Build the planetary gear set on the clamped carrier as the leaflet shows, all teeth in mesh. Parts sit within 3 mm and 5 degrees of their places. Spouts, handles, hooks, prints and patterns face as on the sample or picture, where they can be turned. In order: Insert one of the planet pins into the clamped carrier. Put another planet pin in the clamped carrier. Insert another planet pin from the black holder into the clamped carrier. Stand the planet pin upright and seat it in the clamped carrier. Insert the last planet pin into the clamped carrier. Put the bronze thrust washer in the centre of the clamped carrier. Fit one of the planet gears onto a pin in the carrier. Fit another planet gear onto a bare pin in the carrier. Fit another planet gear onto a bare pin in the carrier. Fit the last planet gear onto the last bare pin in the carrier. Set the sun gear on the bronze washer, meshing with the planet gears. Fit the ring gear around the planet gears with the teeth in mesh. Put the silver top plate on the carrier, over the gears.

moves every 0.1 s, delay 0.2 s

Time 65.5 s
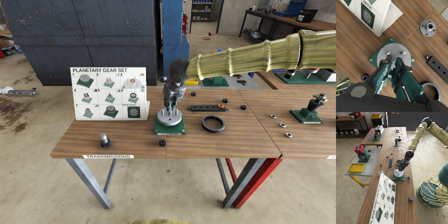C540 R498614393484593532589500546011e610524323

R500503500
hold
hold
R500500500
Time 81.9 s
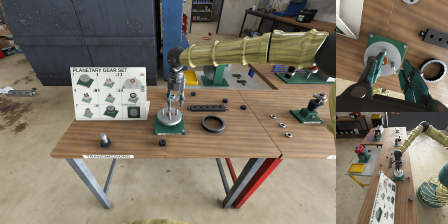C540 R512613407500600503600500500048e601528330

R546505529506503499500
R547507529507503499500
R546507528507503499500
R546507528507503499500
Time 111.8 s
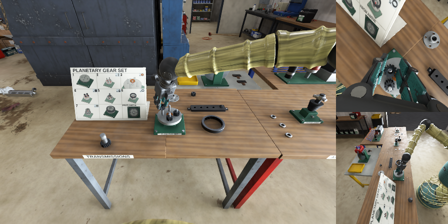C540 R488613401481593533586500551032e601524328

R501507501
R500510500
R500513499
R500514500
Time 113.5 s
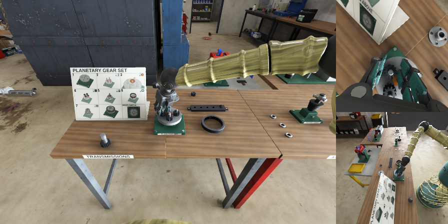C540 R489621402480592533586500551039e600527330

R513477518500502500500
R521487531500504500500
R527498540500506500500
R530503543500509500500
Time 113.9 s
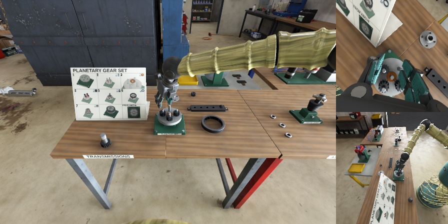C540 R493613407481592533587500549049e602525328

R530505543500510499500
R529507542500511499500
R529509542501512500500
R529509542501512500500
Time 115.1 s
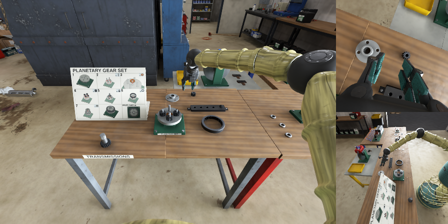C540 R533623465499592539600501502049e593547340

R519519529502504500500
R513519519502502500500
R505515509
R500510503
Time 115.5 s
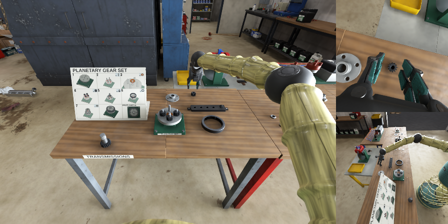C540 R542631478502592540600501494049e585558344

R499506500
R500503500
R500501500
hold
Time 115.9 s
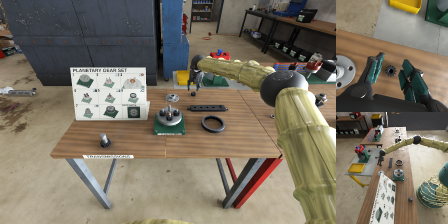C540 R543635479502591541600500494049e585560345

hold
hold
R501505498
R502511497500501500500
R502514497
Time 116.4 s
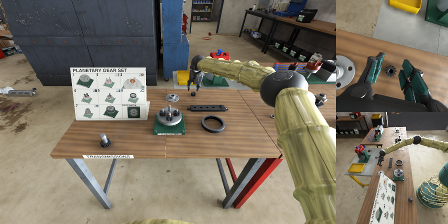C540 R543635479502591541600500494049e585560345

R501513498
R501510499
R500507500
hold
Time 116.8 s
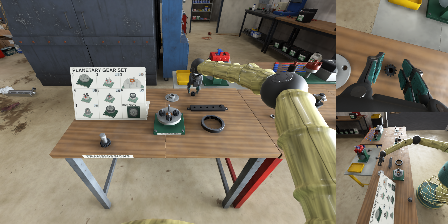C540 R543641478502591541600500493049e586562345

hold
R500499500500500500460
R500500500500500500460
R500500500500500500460
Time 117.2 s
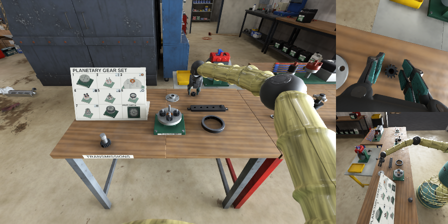C540 R543642478502591541600500493049e586563345

R500500499500500500465
hold
R500500500
hold
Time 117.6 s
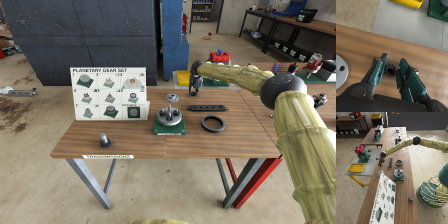C540 R543642478502591541600500493032e586563345

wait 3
R499494499
R498487497
R492477488500499500500
R484472476500498500500
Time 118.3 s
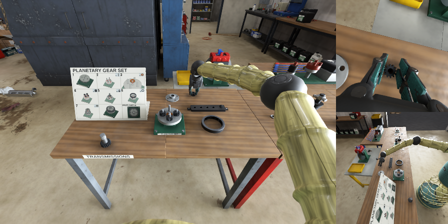C540 R543641477502591541600500493032e587561344

R478471467499496500500
R475474462499494500500
R472477460499493500500
R472478458499493500500
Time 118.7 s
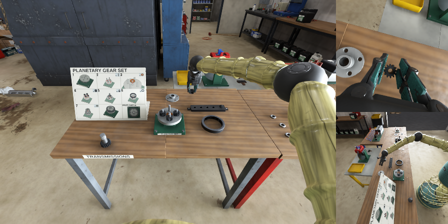C540 R536629467501591541600500498032e594548340

R471479457499493500500
R471480458499492500500
R471481458499492501500
R471481458499493501500
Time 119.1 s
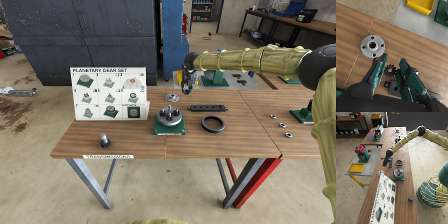C540 R524620448497591541600500508032e600535334

R471482457499493500500
R470483457499493500500
R470485457499493500500
R472488458499494500500
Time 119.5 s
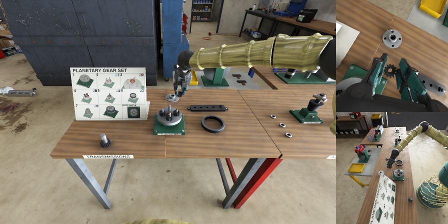C540 R511613430492591540598500519032e602526328

R476496465
R481503474500498501500
R489508485
R496509494
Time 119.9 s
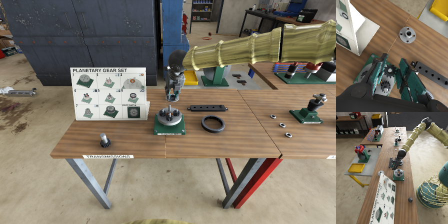C540 R500609414490591540597500526032e601520326

R499506498499500500500
R499503500
R499501500
R500501499
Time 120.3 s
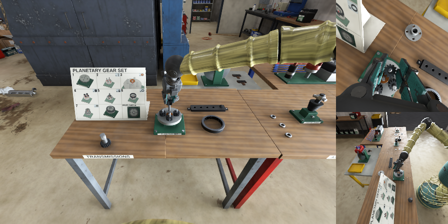C540 R498612411489591539596500526032e601521326

hold
hold
hold
R500501500
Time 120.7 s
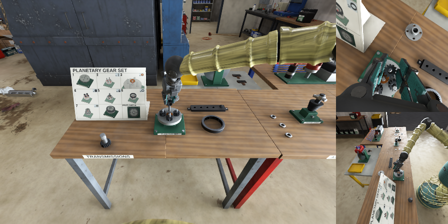C540 R498613411489591539596500526032e601521326

R501503500
R501506500
R500509500
R500513500
R500515500
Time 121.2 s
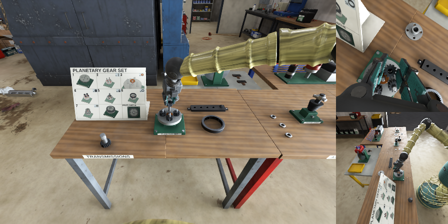C540 R499615411489591539596500526032e601522327

R499514499
R499512499
R500509500
R500507500500500500510
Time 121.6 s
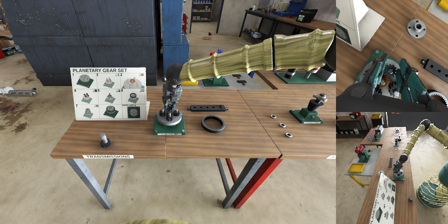C540 R499622411489591539596500526032e600525328

R500504500500500500506
hold
hold
hold
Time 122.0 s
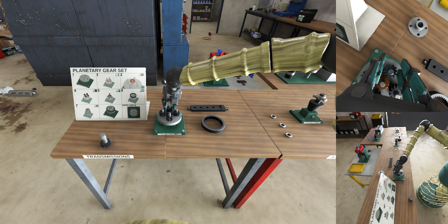C540 R499624411489591539596500527039e600526329

hold
R500493500
R499485499500500500504
R496475497
R491471495
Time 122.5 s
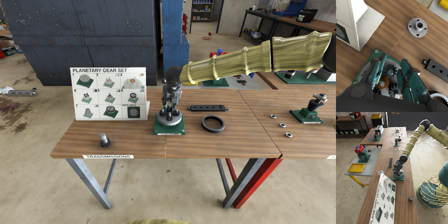C540 R499621411489591539596500526042e600524328

R476475488500499500500
R461485479499497499500
R453493475499494499500
R451497474499493499500
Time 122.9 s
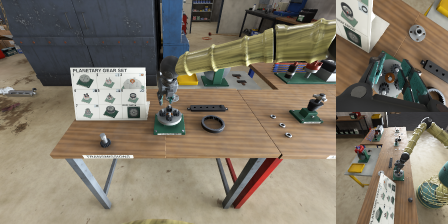C540 R489611405488592538596500528043e594518327

R451500474499492499500
R451501474499492500500
R451503473499492500500
R451503473499492500500
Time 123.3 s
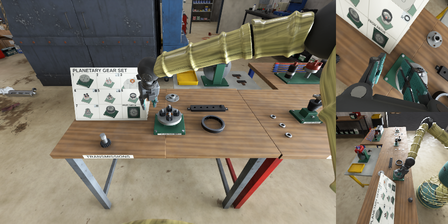C540 R467610394485592536592499539043e581516331

R451503474499492500500
R451503474499492500500
R452504474499492500500
R452505474499492500500
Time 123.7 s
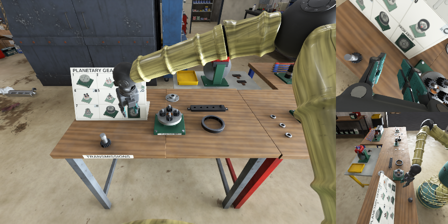C540 R446612382482593532587499550043e565516334

R452507474499493500500
R454511475499494501500
R463515480500496501500
R474517486500498500500
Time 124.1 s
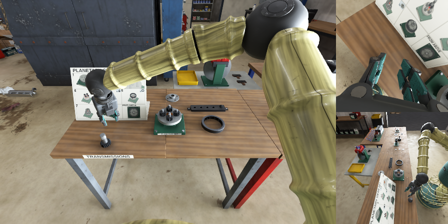C540 R425615371479593529581500559043e548519336

R486515492
R495512497
R500507500
R501504500
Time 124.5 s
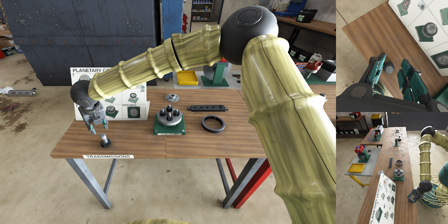C540 R417622367479593528580500560043e540522337

hold
hold
hold
hold
hold
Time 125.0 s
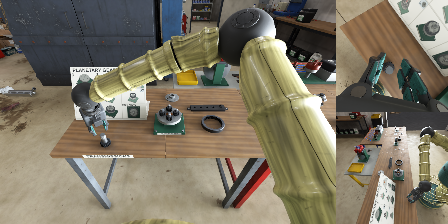C540 R417623367478593528580500560043e540523337

R501504499
R501509498
R501516498
R500521499
R500519500
